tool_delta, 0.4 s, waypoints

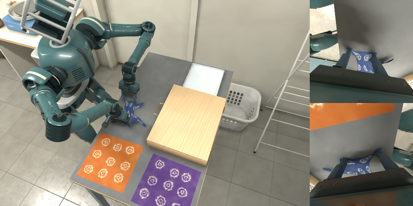R -237 1077 702, 6 98 17, -95 0 33, 92. L -203 1076 854, -12 95 -29, 93 0 -38, 60. Base. Camera 1091, -4 79 61, 100 5 0

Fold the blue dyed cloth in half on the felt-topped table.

R509501517498502501502 L512514513501503498517 B500500500
